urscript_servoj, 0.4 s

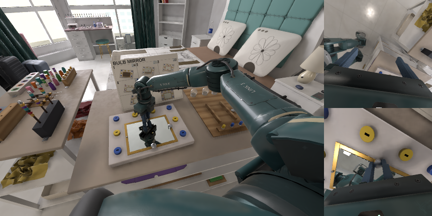R joints 88 27 -109 72 -85 68 14, 551 -159 847, 2 3 -100, 51 -86 -2, 23. L joints 135 80 -111 128 110 -103 144, 309 322 1086, 1 0 -100, 100 7 1, 110. Torso joints 396. Base. Head -26 42. Camera 102 -36 1331, 67 -33 -67, -44 -90 0
servoj([1.5333, 0.4688, -1.9100, 1.2640, -1.4845, 1.1828, 0.2516]) # right
rq_move(203) # right
servoj([2.3567, 1.3936, -1.9446, 2.2404, 1.9251, -1.7950, 2.5049]) # left
rq_move(0) # left
set_torso([0.396])
set_base([0.000, 0.000, 0.0000])
set_head([-0.4556, 0.7332])

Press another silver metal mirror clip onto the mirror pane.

servoj([1.5371, 0.4683, -1.9091, 1.2647, -1.4789, 1.1961, 0.2509]) # right
rq_move(172) # right
servoj([2.3585, 1.3920, -1.9432, 2.2382, 1.9278, -1.7970, 2.5050]) # left
